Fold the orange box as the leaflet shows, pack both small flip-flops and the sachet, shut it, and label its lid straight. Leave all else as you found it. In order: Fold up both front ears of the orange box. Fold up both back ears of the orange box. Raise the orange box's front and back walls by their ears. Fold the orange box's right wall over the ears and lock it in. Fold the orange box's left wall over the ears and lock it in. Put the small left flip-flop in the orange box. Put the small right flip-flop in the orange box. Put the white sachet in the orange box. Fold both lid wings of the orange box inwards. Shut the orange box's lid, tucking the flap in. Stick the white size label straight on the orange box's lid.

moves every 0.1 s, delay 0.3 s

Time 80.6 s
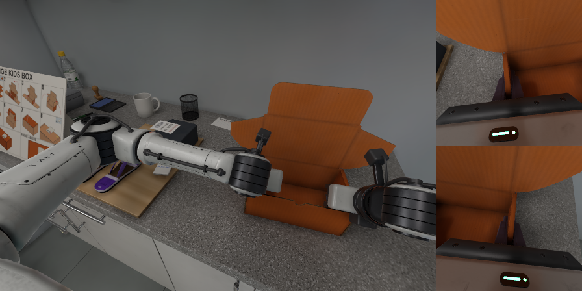C537 R579608331517575564597499474009e618531240 L525607348518574565597500474009e441556326 E525538

R487500484500512500513 L494505495498512501513e475492499
R493500491 L497505495498508501500e485499498
R498501497 Le492501498
R500501500499501500500 L500503498
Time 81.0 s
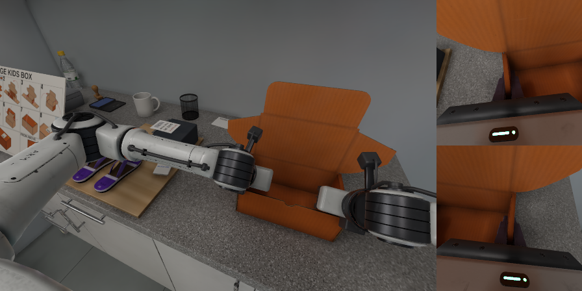C538 R574608325525575561592500462020e616531243 L522607348525574562593500463009e434554325 E525538

hold
hold
hold
hold
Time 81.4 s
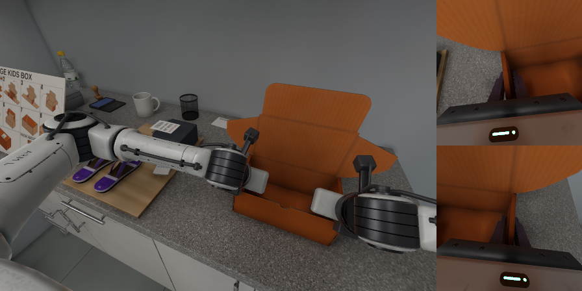C538 R572608324528575560591500458022e614531245 L521608347527576560591500459022e430554324 E525538

hold
R497481495 L497478494
R495461489 L494456488
R494452486e502471488 L494446485e498473503
R495454487500500500517e501471487 L491450487499500500533e497472501
R497456488499497500500e505477482 L477461494497500502500
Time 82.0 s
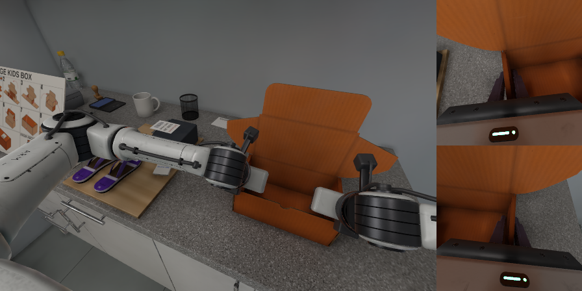C538 R572605322528575560591500458022e614529245 L521605346527576560591500458022e430552324 E525538

R500459488499493500500e510481474 L460474503494500503500
R506466490499484500500 L447489511491500504500
R511473491498476499500 L439501516489501505500
R515476491498473499500 L437505518489501506500
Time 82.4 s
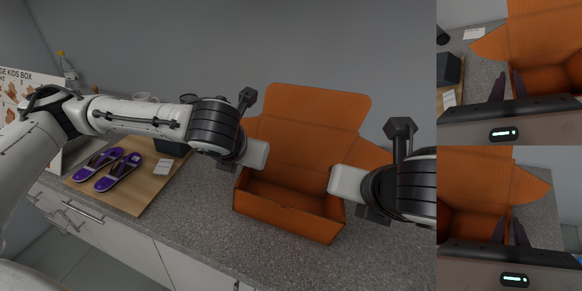C538 R570584317526576560592500460022e615518238 L515583341527577558591500458022e426541325 E525538

R515476491498472499500 L435505519489500506500
R516476490498471499500 L435505519489500506500
R516476490497471499500 L436504518490500505500
R516479493497472498500 L436504518490500506500
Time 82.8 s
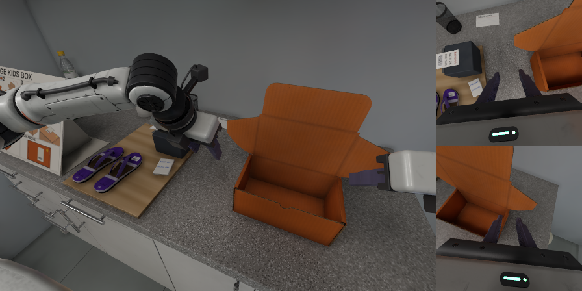C538 R574571312507577564600499491039e624517218 L489581347522586545590500457055e401540314 E525538

R517482497498472498500 L435504519489500506500
R518486501498471499500 L435505519489500506500
R519489506498471499500e498498517 L435504518490500506500
R519492511498472498500 L436504518490501507500
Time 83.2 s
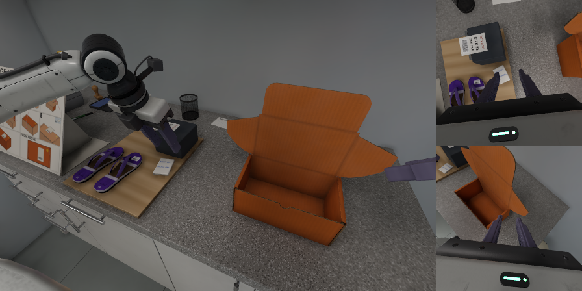C538 R582560308481579558594498533039e628522204 L461583355515594531590500457055e386540302 E525538

R521494515498472498500 L436504518489501507500
R522496516498473499500 L437503518490500506500
R521497515498476499500 L443503516491500506500
R513498509499485499500 L464502510494500504500
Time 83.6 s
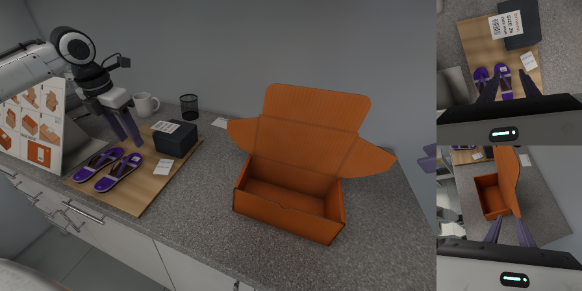C538 R590555311460581543572499570039e627522211 L432585363507599514590499456055e382540297 E525538

R505500504500494499500e494499511 L486501505e504496504
R503500501e498497503 L497499502
L500499501501500502500
R500500501500500499500 L500500501
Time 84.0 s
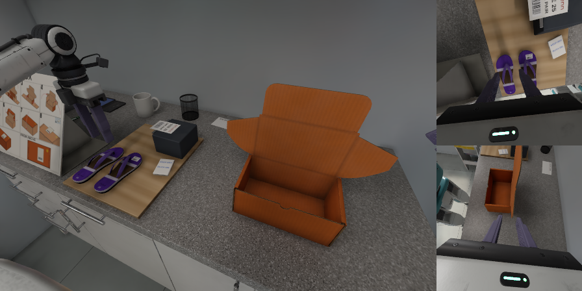C538 R598553316449582524543501590039e621521229 L409587369502600499590498456055e385540300 E525538

hold
hold
hold
L500514500
